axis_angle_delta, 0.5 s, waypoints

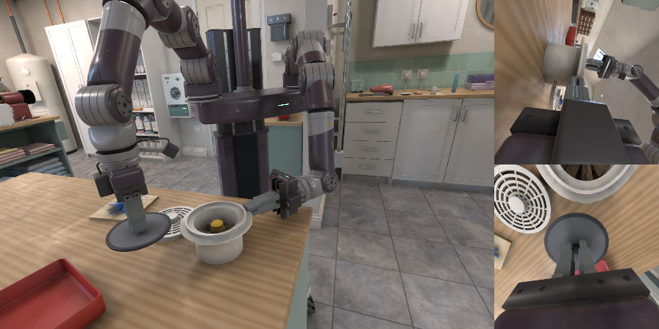R 481 -417 109, 0 0 -100, 97 26 0, 14. L 471 -184 72, 17 -98 -2, 1 -2 100, 4. Base. Camera 940 -335 374, -89 29 -36, 33 94 -7

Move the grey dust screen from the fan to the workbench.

right position: 0.1 -0.5 -7.6; rotation: -0.71 -0.69 -0.14 0.4; gripper: 0.0
left position: 0.0 0.0 -0.1; rotation: 0.58 0.82 -0.02 0.7; gripper: 0.0
base: 0.0 0.0 0.0
